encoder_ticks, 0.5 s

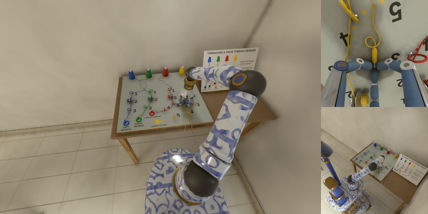R joints 44 48 49 94 -38 61 -27, 537 -93 781, -6 2 -100, 73 69 -3, 13, tips 0 -15 132, 12 7 132, -13 7 133. Torso joints 409. Base. Head -6 51. Camera 15 142 1427, 62 -7 -78, -11 -99 0
2552,2589,2605,3114,1613,2743,1743,13,0,-15,132,12,7,132,-13,7,133,409,0,0,2048,1974,2633

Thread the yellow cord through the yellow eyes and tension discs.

2552,2589,2605,3113,1613,2743,1743,2,0,-8,132,7,3,133,-7,4,132,409,0,0,2048,1975,2633
